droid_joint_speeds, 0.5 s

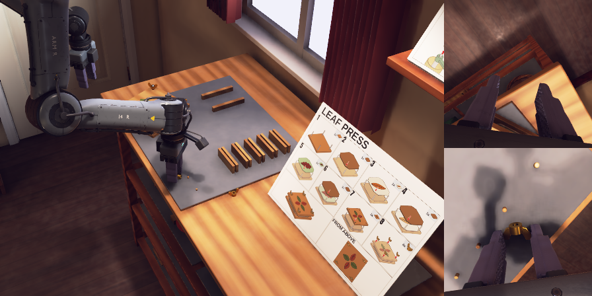R joints -19 23 -8 94 -48 -69 -81, 246 -298 24, -6 -8 -99, -63 -77 10, 33. L joints -37 28 -41 122 28 -76 -20, 117 151 109, 0 0 -100, 65 76 0, 46. Torso joints 766. Base. Camera -77 -1310 1024, 32 69 -65, 91 -42 1

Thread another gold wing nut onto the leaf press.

[-0.07, -0.21, 0.33, 0.24, -0.48, -0.23, 0.31, 0.68, 0.00, 0.01, 0.00, 0.00, 0.00, 0.00, 0.00, 0.51, -0.001, 0.000, 0.000, 0.000]
